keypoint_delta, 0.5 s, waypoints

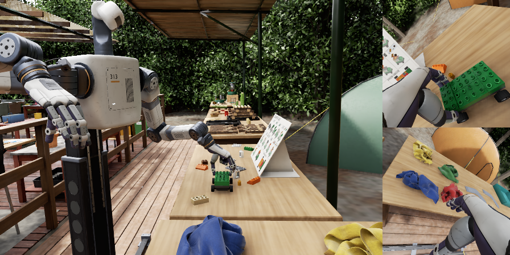R -280 112 631, 0 100 0, 88 0 -48, 96, tips 15 -12 123, 21 106 124, 4 106 125, -13 107 122, -28 104 102. L 129 414 1299, 1 100 -1, -99 1 12, 57, tips 15 -10 124, 24 -81 125, 6 -82 125, -10 -43 56, -22 -41 51. Base. Camera 468, -1 15 99, 100 4 0

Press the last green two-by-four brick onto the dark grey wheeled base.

R503500501498500499498500499 L501517501513499500484501504t504454486i498526495m499523494r500500500l501501501
